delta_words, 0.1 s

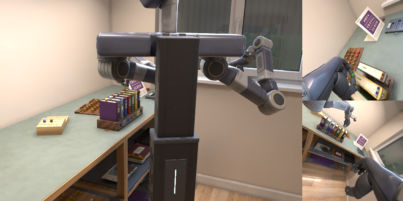R 436 300 1459, -2 99 14, -72 -11 68, 50, tips 15 14 124, 21 79 125, 4 79 125, -13 80 122, -27 82 109. L -157 403 1698, 1 100 3, 56 2 -83, 2, tips 17 -34 106, 18 -58 108, 6 -45 63, -10 -43 56, -22 -42 51. Base. Camera 590, 0 28 96, 100 -2 0

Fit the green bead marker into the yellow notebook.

R right 0 tipaway 0 open 1t500500500i500501500m500500500r500500500l500500500 L down 10 close 2t501494497i501506497m500501501r500500500l500500500 B500500500
